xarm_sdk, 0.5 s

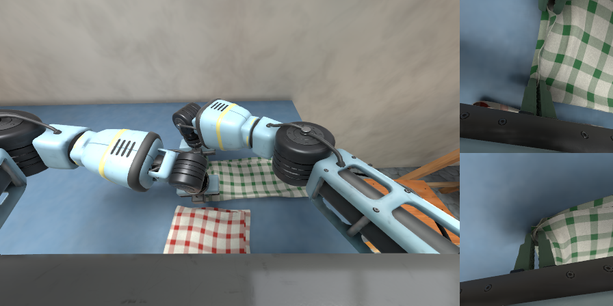R 514 96 816, -13 -10 -99, 5 -99 9, 8. L 400 84 815, 19 -2 -98, 5 -100 3, 3. Base. Head 0 52. Camera 187 0 1306, 62 0 -78, 0 -100 0
right.set_servo_cartesian([514.0, 96.1, 815.9, 174.6, 7.7, 2.1])
right.set_gripper_position(61)
left.set_servo_cartesian([399.7, 83.6, 815.2, 178.2, -10.7, 3.1])
left.set_gripper_position(25)
base.move(0.0, 0.0, 0.0)
head.move(-0.1, 51.7)

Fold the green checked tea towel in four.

right.set_servo_cartesian([515.0, 96.8, 820.3, 177.0, 8.2, 2.2])
right.set_gripper_position(51)
left.set_servo_cartesian([399.2, 87.0, 820.3, 178.8, -10.3, 3.0])
left.set_gripper_position(42)
base.move(0.0, -0.2, 0.0)
head.move(-0.2, 51.6)
